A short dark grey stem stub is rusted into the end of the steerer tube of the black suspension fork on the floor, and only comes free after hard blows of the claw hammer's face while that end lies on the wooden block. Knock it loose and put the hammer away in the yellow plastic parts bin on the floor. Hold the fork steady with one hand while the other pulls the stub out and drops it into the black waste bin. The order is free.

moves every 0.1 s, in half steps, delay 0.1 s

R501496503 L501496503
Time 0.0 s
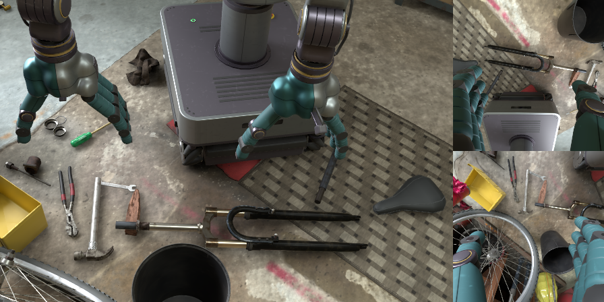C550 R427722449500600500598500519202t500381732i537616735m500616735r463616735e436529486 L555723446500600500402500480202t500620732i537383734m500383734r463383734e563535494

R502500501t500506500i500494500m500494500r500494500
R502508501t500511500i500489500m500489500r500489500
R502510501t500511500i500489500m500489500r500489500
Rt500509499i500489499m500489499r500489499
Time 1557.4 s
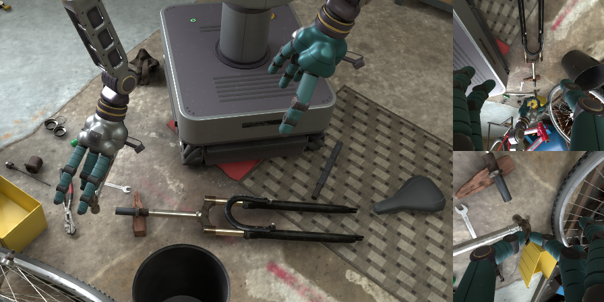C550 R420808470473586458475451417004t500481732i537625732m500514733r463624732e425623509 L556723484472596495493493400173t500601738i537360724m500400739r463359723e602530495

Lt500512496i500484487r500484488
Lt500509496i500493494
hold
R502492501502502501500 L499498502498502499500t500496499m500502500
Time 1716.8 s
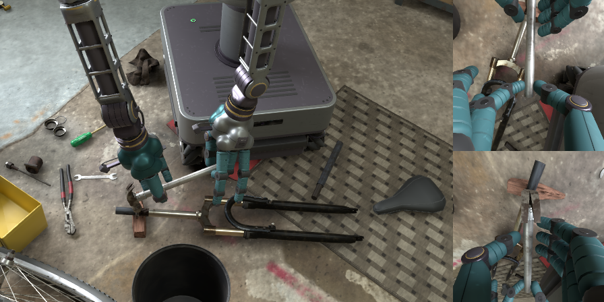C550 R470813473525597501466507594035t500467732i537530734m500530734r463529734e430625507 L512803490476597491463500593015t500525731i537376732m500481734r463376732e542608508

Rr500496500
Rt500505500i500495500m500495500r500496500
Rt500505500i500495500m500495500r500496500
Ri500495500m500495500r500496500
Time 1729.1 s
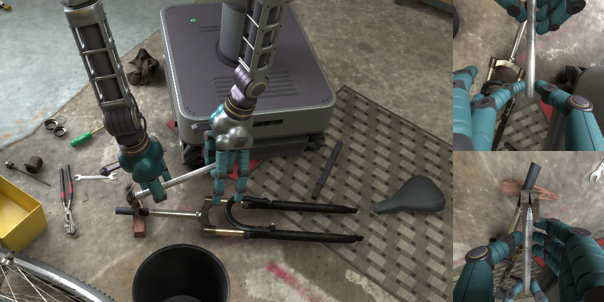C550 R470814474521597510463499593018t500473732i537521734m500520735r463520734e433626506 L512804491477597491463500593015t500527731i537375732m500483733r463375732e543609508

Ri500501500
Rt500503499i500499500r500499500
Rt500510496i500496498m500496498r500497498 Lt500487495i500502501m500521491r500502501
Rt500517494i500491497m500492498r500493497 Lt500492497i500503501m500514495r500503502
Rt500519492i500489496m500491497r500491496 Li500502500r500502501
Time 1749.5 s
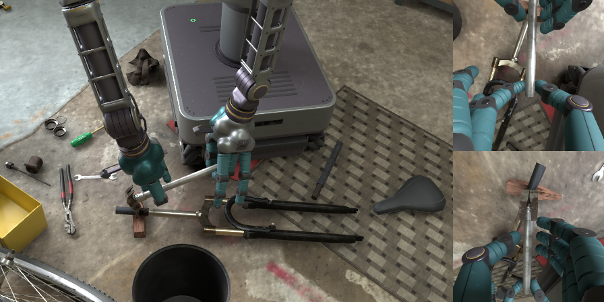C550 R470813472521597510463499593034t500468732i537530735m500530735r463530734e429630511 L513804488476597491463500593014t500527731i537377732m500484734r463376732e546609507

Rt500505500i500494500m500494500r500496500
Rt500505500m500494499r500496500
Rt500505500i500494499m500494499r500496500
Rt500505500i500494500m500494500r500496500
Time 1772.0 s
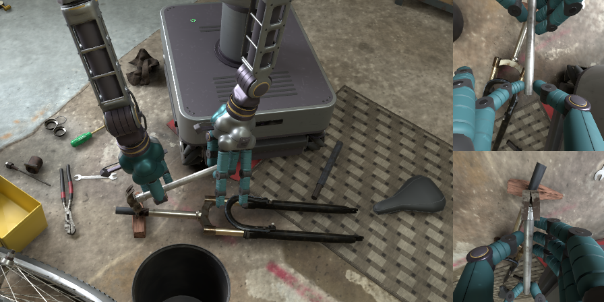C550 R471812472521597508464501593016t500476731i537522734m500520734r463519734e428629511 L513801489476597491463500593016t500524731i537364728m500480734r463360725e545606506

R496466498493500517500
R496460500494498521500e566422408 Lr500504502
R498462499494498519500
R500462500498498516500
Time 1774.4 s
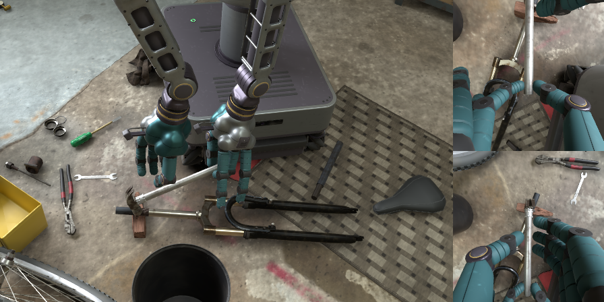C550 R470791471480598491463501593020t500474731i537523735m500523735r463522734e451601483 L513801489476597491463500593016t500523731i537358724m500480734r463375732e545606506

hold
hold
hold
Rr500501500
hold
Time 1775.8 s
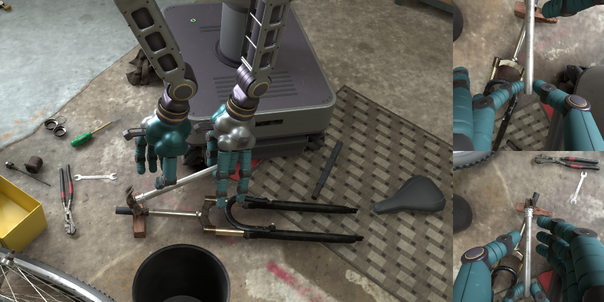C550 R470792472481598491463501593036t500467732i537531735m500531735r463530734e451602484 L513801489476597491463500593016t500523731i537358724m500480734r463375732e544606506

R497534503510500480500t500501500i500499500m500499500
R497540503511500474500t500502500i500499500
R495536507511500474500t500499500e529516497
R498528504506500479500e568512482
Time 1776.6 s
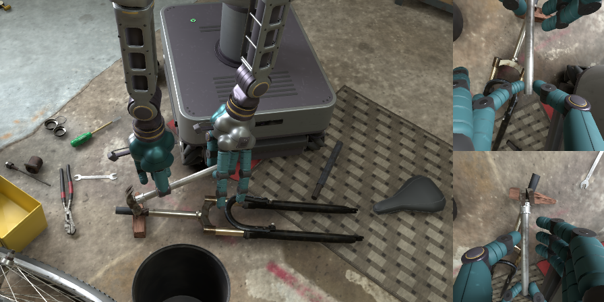C550 R471806472507600501465501593034t500467732i537529735m500530735r463529734e469608481 L513801489476597491463500593016t500523731i537358724m500480734r463375732e544606506

R495532502509498482500e532570533
R498526504505500487500e502556531 L500496500
R499514502500500494500
R501508503499500497500
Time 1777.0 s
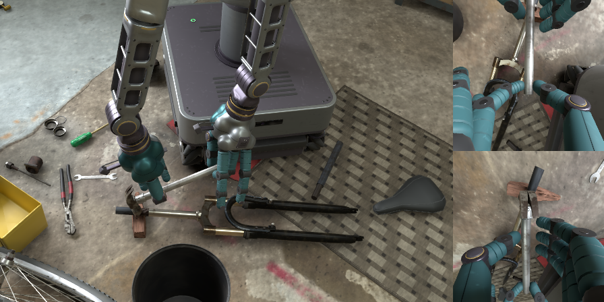C550 R470811471521597508464500593034t500467732i537529735m500530735r463529734e478620486 L513801488476597491463500593016t500523731i537358724m500480734r463375732e544606507

hold
L502496501
hold
Rt500501500i500498500m500498500r500499500
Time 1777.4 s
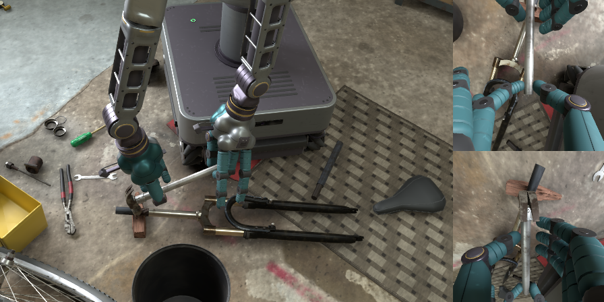C550 R470813471522597508464500593034t500467732i537529735m500530735r463529734e476622487 L513801488476597491463500593016t500523731i537358724m500480734r463375732e544606506

Rt500504500i500495500m500495500r500496500
hold
Rt500499500i500495500m500495500r500496500
Rt500498500i500495500m500495500r500496500
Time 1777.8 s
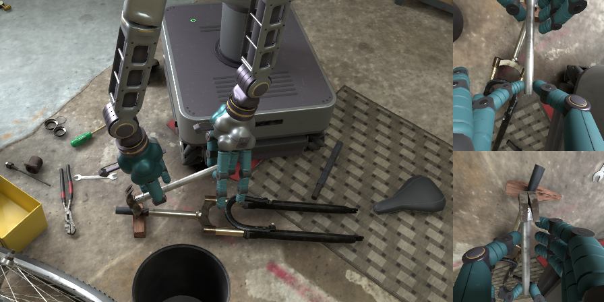C550 R470813471522597508464501593029t500469732i537526735m500526735r463527734e476622487 L513801488476597491463500593016t500523731i537358724m500480734r463375732e544606506

Ri500495500m500495500r500496500
Ri500495500m500495500r500496500
Ri500495500m500495500r500496500
Ri500495500m500495500r500496500
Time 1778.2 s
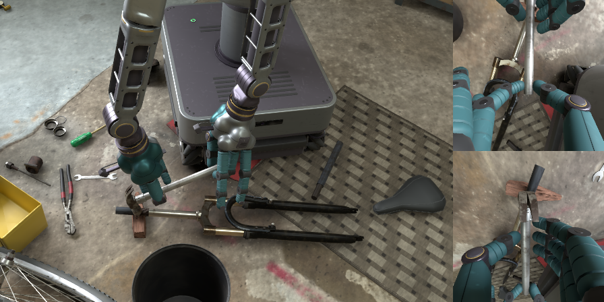C550 R470813471522597508464501593025t500467732i537520735m500521735r463522734e476622487 L513801488476597491463500593016t500523731i537358724m500480734r463375732e544606506

Ri500495500m500495500r500496500
Ri500495500m500495500r500496500
Ri500495500m500495500r500496500
Ri500500499m500495500r500496501
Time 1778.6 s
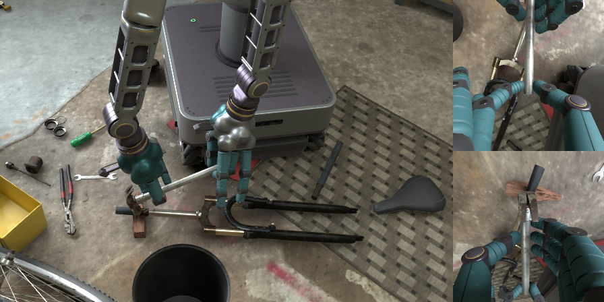C550 R470813471522597508464501593020t500467732i537515735m500515735r463518734e476622487 L513801488476597491463500593016t500523731i537358724m500480734r463375732e545606506

Ri500501499m500500499r500496500
Rm500500499r500495500
Rr500494500
Rt500506498i500497499m500494499r500497499
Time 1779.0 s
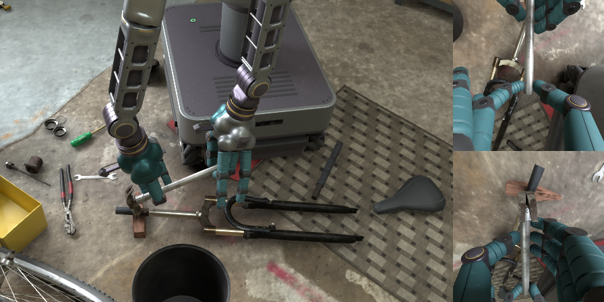C550 R470813472522597508464500593019t500467732i537515734m500514735r463513735e476622487 L513801488476597491463500593016t500523731i537358724m500479734r463375732e545606506

Rt500513496i500493498m500490497r500495497
Rt500520493i500490496m500488496r500492495
Rt500518494
Rt500518494i500491497m500489496r500491496
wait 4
R501492498
hold
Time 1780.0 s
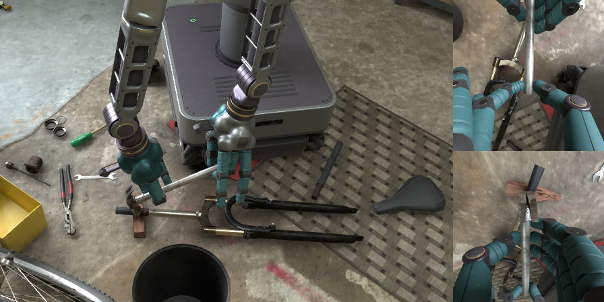C550 R470813471522597508464500593014t500470731i537513734m500512735r463512734e476622487 L513801488476597491463500593016t500523731i537358724m500479734r463375732e545606506

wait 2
Lt500490497m500516494r500501500
Lt500499500m500502500r500501500
Lt500501500m500499500r500499500
Lt500501500m500499500r500499500
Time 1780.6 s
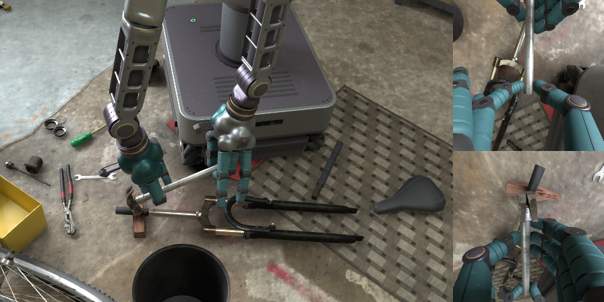C550 R470813471522597508464500593014t500470731i537513734m500512735r463512734e477622487 L513801488476597491463500593017t500524732i537358724m500479734r463376732e545606506

Lt500502499m500499499
Lt500503499m500498499
Lt500504499m500497499
Lm500497500
Lt500502500i500494496r500489494
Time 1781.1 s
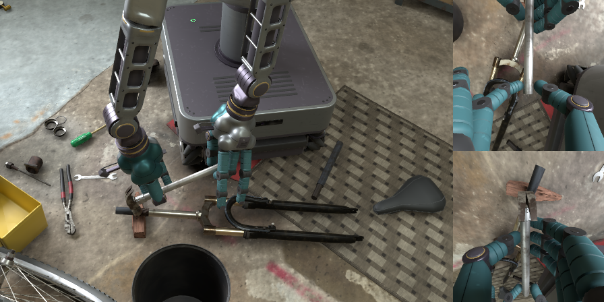C550 R470813471522597508464500593014t500470731i537513734m500512735r463512734e477622487 L513801488476597491463500593025t500528731i537358724m500475734r463374732e544606506

Lt500501501i500486490m500498501r500478487
R501494498504498502500 Lt500501501i500486489r500478487
R500494496509494504500 Li500491493r500479486
R503494493513494505500 L499496502i500494495r500484488
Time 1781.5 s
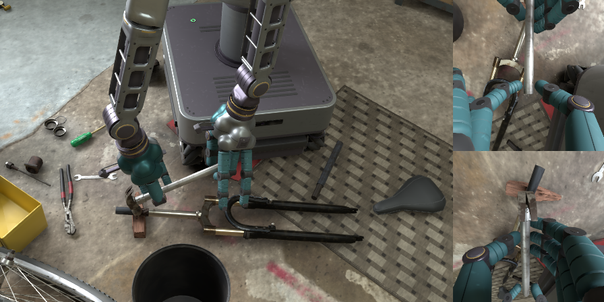C550 R470813471522597510463499593014t500469731i537513734m500512735r463512734e477622487 L513801488476597491463500593028t500530731i537348717m500473735r463354720e544606506

R503494497509496504500 Li500493494r500486490
Lr500490492
R499496502
Li500493495
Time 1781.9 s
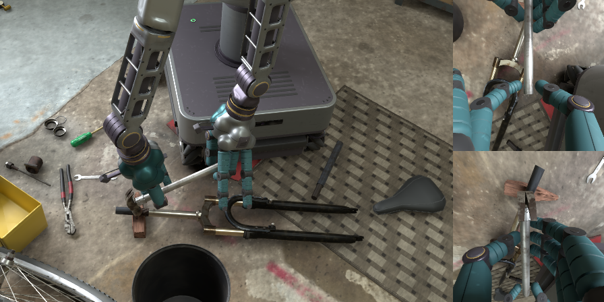C550 R471812470520597516461493592014t500469731i537513734m500512735r463512734e484626489 L513801488476597491463500593029t500530732i537347716m500473735r463338709e544606507

L500496500r500495495
L498488499i500494494r500496496
L496480500t500498500i500493494m500502500r500495495
L497482501t500496500i500494495m500505500r500495495
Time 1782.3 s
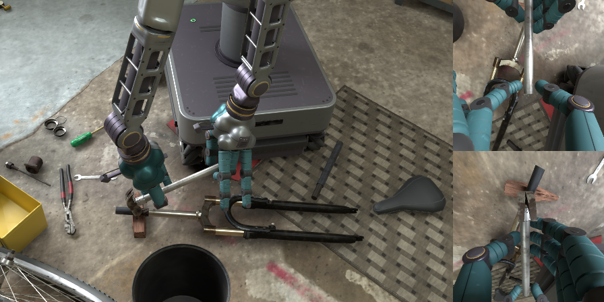C550 R471813470519597516461493592014t500469731i537513734m500512735r463512734e484626489 L513800488476597491463500593029t500530732i537341711m500473735r463341712e544605506

Lt500496500
Lt500496500m500505500
Lt500496500m500505500
L500496500t500496500m500505500
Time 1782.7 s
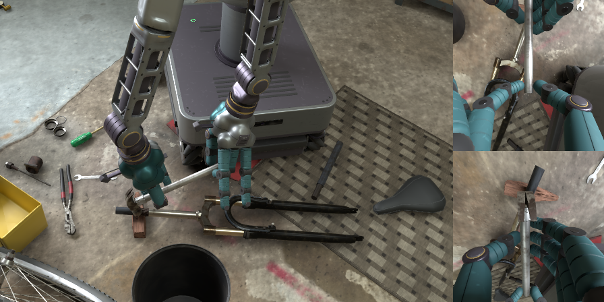C550 R471813471519597516461493592014t500469731i537513734m500512735r463512734e484626489 L513799488476597491463500593019t500526732i537337708m500478735r463342712e543604506

Lt500501500m500501499
Lt500495498i500501500m500510496r500496496
Lt500488495i500505504m500521491r500501500
Ri500491496r500492497 Lt500481492i500509508m500529487r500505504
Li500509507m500527488r500507506
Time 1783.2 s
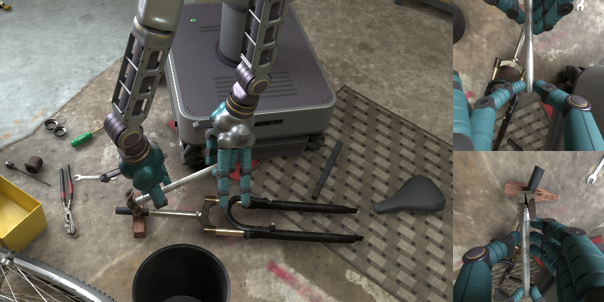C550 R471813471519597516461493592014t500469731i537513734m500512735r463512734e484626489 L513799488476597491463500593014t500524731i537345715m500482734r463347716e543604506

Li500508506r500506504
Lt500482493i500508505r500505503
Li500507505r500504503
Li500506504r500508505
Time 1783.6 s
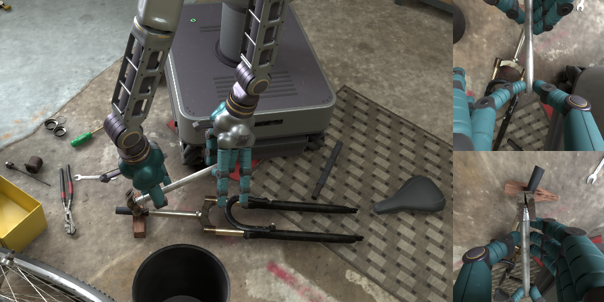C550 R471813470519597516461493592014t500469731i537513734m500512735r463512734e484626489 L513799488476597491463500593013t500523731i537355722m500482734r463355722e543604506

Li500507504
Lt500490496i500503502m500515494r500501501
Lt500499500i500497498m500502500r500496497
Lt500501500m500499500r500493496
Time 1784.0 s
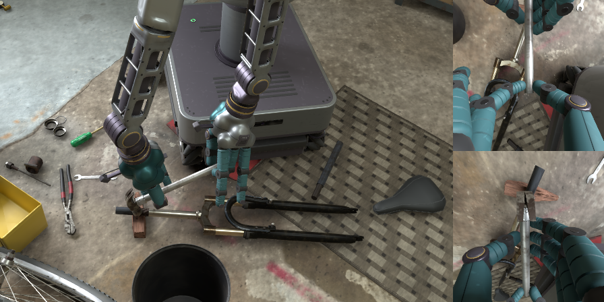C550 R471813471519597516461493592014t500469731i537513734m500512735r463512734e484626489 L513799488476597491463500593014t500524731i537361726m500481734r463365729e543604506

Lt500502500m500499500r500493495
Lt500502499i500498499m500499499r500493495
Lt500502499m500498499r500493495
Lt500505500i500492494m500493500r500488492
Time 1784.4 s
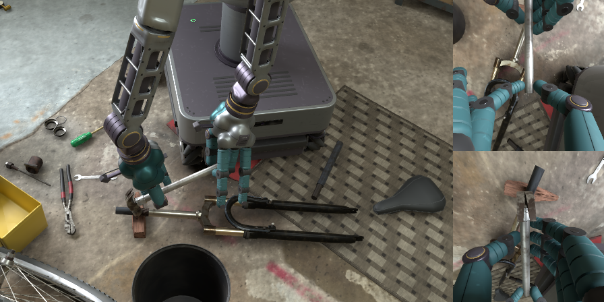C550 R471813471519597516461493592014t500469731i537513734m500512735r463512734e484626489 L513799488476597491463500593019t500526731i537356723m500479734r463359725e543604506

Lt500505501i500487490r500484488
Lt500503501i500487490r500486489
Li500488490r500494495
Lr500493495
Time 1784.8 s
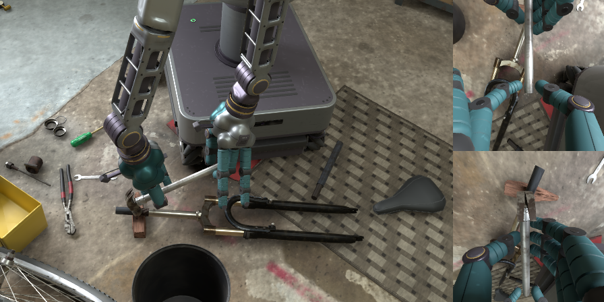C550 R471813471519597516461493592014t500469731i537513734m500512735r463512734e484626489 L513799488476597491463500593029t500530732i537345715m500473734r463347716e543604506

R501494498502498501500 Li500494494r500493494
Li500494494r500493494
R501494498501498503500 Li500491492r500493494
hold
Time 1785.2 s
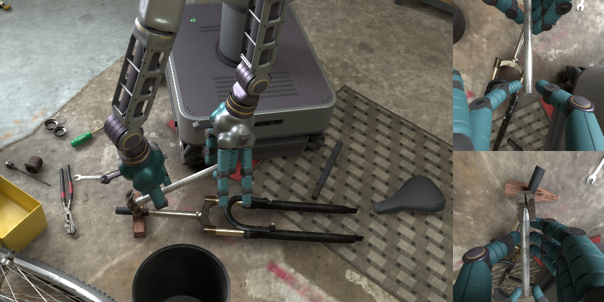C550 R471813470519597517460491591014t500469731i537513734m500512735r463512734e484626489 L513799488476597491463500593030t500530732i537345715m500472734r463339709e543604506

hold
hold
L499500502i500494494
L501502503t500498500i500495496m500502500
L501502503t500495500m500505500
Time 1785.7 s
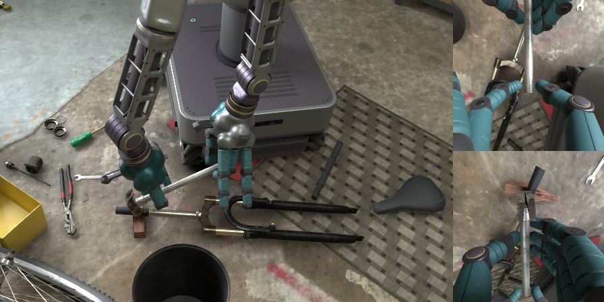C550 R471813470518597517460491591014t500469731i537513734m500512735r463512734e485627489 L513799488476597491463500593030t500530732i537340711m500472734r463336707e543604506

hold
Lt500496500m500505500
Lt500496500m500505500
Lt500496500m500505500
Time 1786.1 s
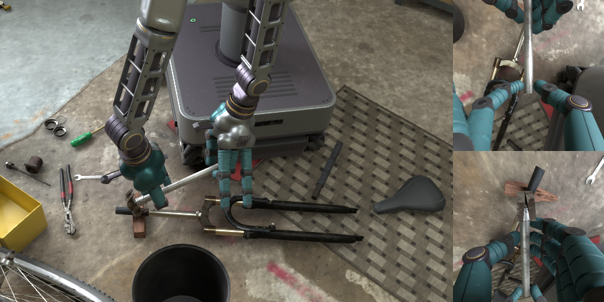C550 R471813470518597517460491591014t500469731i537513734m500512735r463512734e485627489 L513800488476597491463500593020t500526732i537336707m500477735r463336707e543604506

Lt500497499m500505498
Lt500491496i500504504m500515493r500504504
Lt500484493i500510508m500525488r500509508
Lt500482492i500511509m500527487r500512510
Li500513510m500527488r500511509
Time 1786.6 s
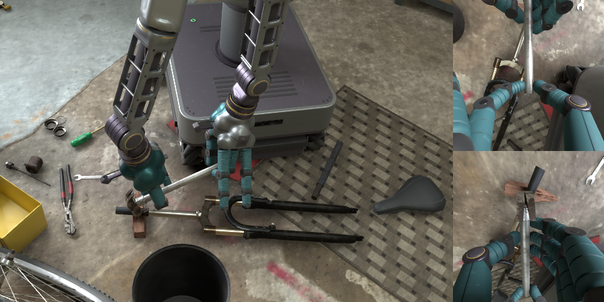C550 R471813470518597517460491591014t500469731i537513734m500512735r463512734e485627489 L513800488476597491463500593015t500524731i537344714m500480734r463341712e543604506

L502496501t500482493i500507505r500511508
Li500504503r500510507
Li500501500
Li500499499r500508505
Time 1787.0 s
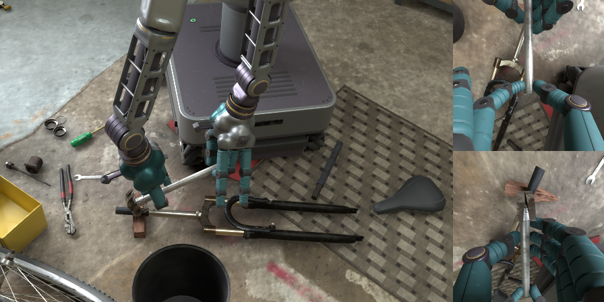C550 R471813470518597517460491591014t500469731i537513734m500512735r463512734e485627489 L513800488476597491463500593015t500523731i537359725m500480733r463355722e543605506

Lr500507504
Lt500491497m500514495r500502501
Lt500500499m500501500r500496497
Lt500501500i500500501m500499500
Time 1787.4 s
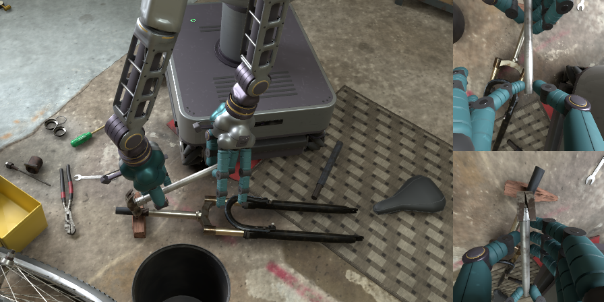C550 R471813470518597517460491591014t500469731i537513734m500512735r463512734e485627489 L513800488476597491463500593016t500524731i537358724m500480734r463361726e543605506

Lt500502500m500499500r500496498
Lt500502500m500498500
Lt500502500m500498500
Lt500503499m500497499
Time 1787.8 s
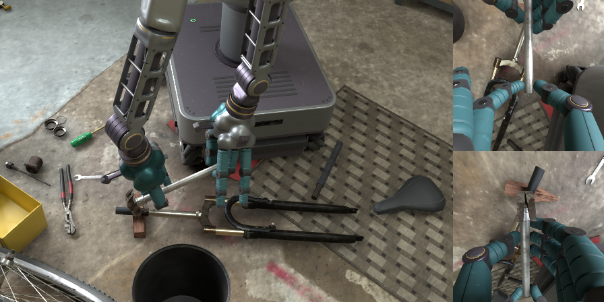C550 R471813470518597517460491591014t500469731i537513734m500512735r463512734e485627489 L513800488476597491463500593021t500527731i537360726m500477734r463355722e543604506

Lt500502500i500497498r500499499
Lt500502500i500492494m500497500r500490492
Lt500502501i500482487m500497501r500488491
L500500500i500485489r500485488
L502504501i500487490r500489491
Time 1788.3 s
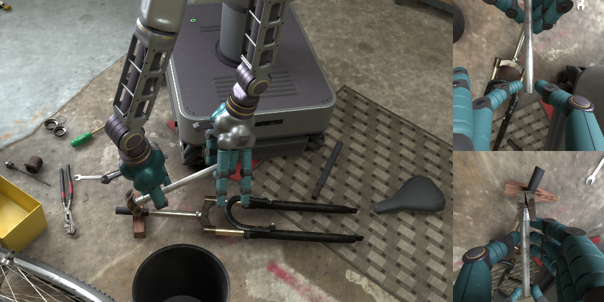C550 R471813470518597517460491591014t500469731i537513734m500512735r463512734e485627489 L513800488476597491463500593027t500529731i537353721m500474734r463346715e543604506

L503506503t500496500i500486488m500504500r500491492
hold
Lt500495500
Lt500496500m500504500
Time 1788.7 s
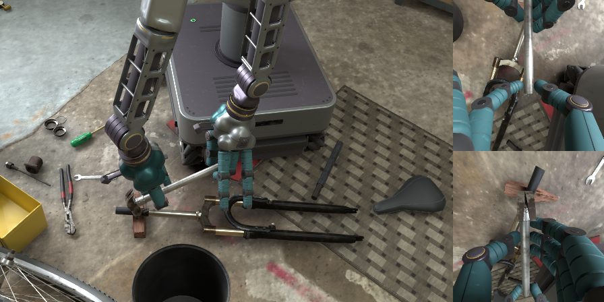C550 R471813470518597517460491591014t500469731i537513734m500512735r463512734e485627489 L513801488476597491463500593022t500527732i537341711m500476734r463336707e544606507

Lt500501500m500504500
Lt500498499m500504499r500501501
Lt500490496i500501500m500514494r500507506
Lt500482493i500505504m500523490r500510508
Lt500481492i500509507m500526488r500510508
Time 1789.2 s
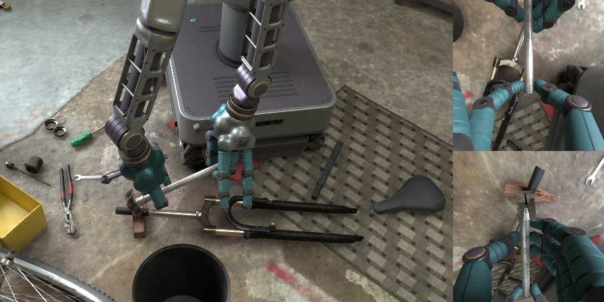C550 R471813470518597517460491591014t500469731i537513734m500512735r463512734e485627489 L513801488476597491463500593017t500525731i537343713m500479734r463339709e544606507

Ri500490495r500493497 Lt500482493i500508506r500510508
Li500506505r500510507
Li500503502m500526489r500511507
Li500501501r500511507
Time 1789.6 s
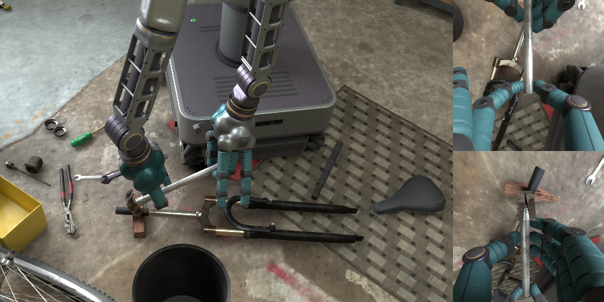C550 R471813470518597517460491591014t500469731i537513734m500512735r463512734e485626489 L513801488476597491463500593015t500523731i537356723m500480733r463352719e544606507

R499492502 Li500503502r500511507
R499490502499500502500 L499496502r500511506e512506496
R497488503498500504500 L497496503i500501501r500511506
R490486504498500506500 L491500505r500511505
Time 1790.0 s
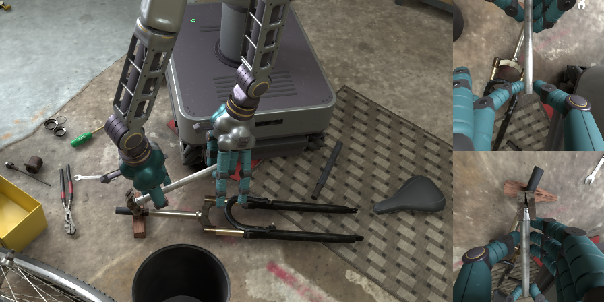C550 R471813470518597517460491591014t500469731i537513734m500512735r463512734e485626489 L513801489476597491463500593015t500523731i537361726m500480733r463365727e544606506

R482488506498500506500 L484502508r500509504
R477490508 L478504512
R474490511498498504500 L475502514e490512509
R478492511 L478502511e505512504
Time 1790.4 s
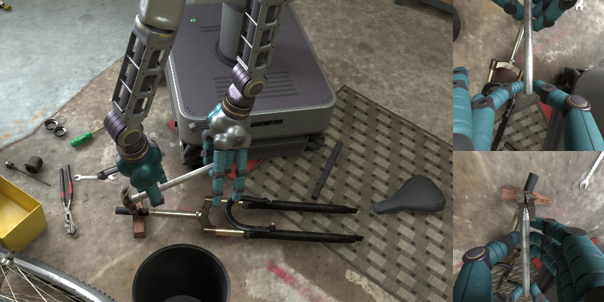C550 R467812472515597516461491591014t500469731i537513734m500512735r463512734e485624488 L510802490476597491463500593015t500523731i537358724m500480733r463375731e542607508

R485496509 L485500509e518512499
R493498506501500498500
R497498503
R500496500
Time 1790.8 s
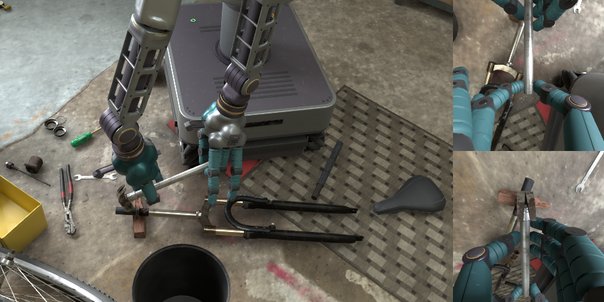C550 R464813473515597517460491591014t500469731i537513734m500512735r463512734e483625488 L507803492477597491463500593015t500523731i537358724m500480733r463375732e543608508

R500494500498500499500
hold
hold
hold
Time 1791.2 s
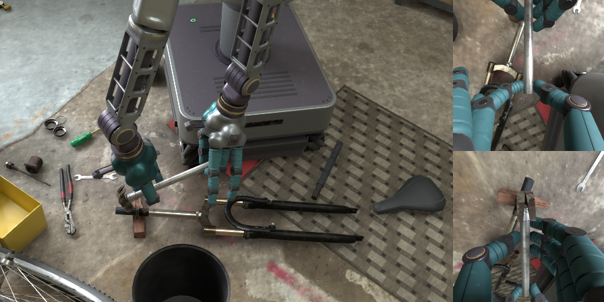C550 R464813473516597516460491591014t500469731i537513734m500512735r463512734e482625489 L507803492476597491463500593015t500523731i537358724m500480733r463375732e543608508

hold
hold
hold
R500494500
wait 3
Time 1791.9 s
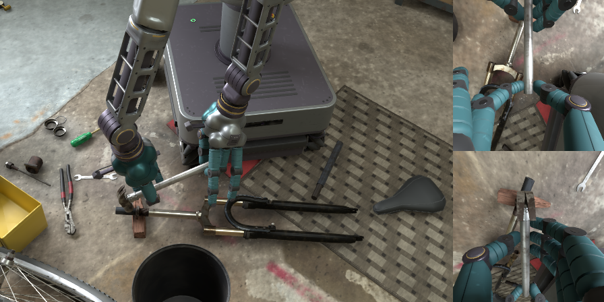C550 R464813473516597517460491591014t500469731i537513734m500512735r463512734e482626489 L507803492476597491463500593015t500523731i537358724m500480733r463375732e543608508

R498486499498500504500
R498480499496500509500
R499466497491498516500
R501456498492498520500
R501448498490498524500
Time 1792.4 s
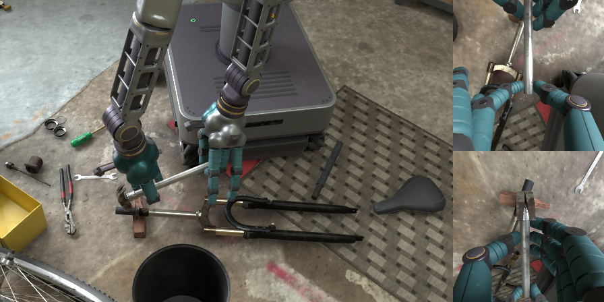C550 R464811473511598514461492592014t500469731i537513734m500512735r463512734e485621486 L507803492476597491463500593015t500523731i537358724m500480733r463375732e543608508

R503446499491500527500
R504446502491500527500
R506448502491500527500
R507456505493500523500
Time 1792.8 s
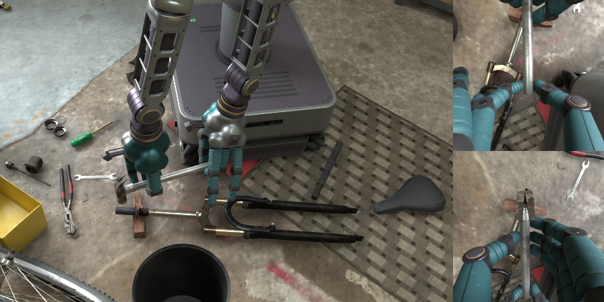C550 R463802473493600506462492592014t500469731i537513734m500512735r463512734e491606479 L507803492476597491463500593015t500523731i537358724m500480733r463375732e543608508

R507462505495500517500
R504474506498500510500 L499498502
R502482505498500506500
R500488504499500502500
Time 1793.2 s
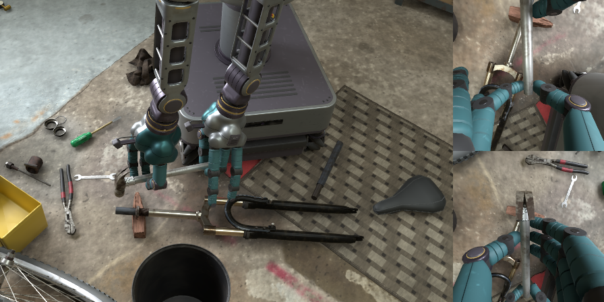C550 R464795473480598502463491592014t500469731i537513734m500512735r463512734e491599476 L507803492476597491463500593015t500523731i537358724m500480733r463375732e543608508

R500490504
hold
L500496500
hold
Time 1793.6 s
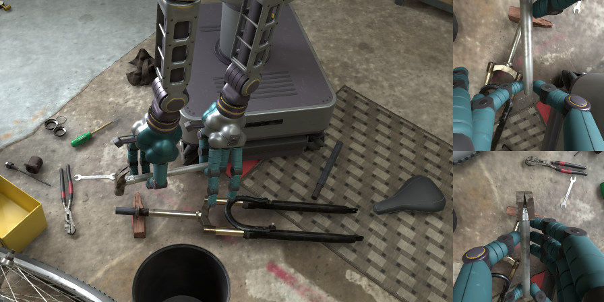C550 R464795473479598502463491592014t500469732i537513733m500512735r463512734e491599476 L507803492476597491463500593015t500523731i537358724m500480733r463375732e543608508

hold
hold
R501492503
hold
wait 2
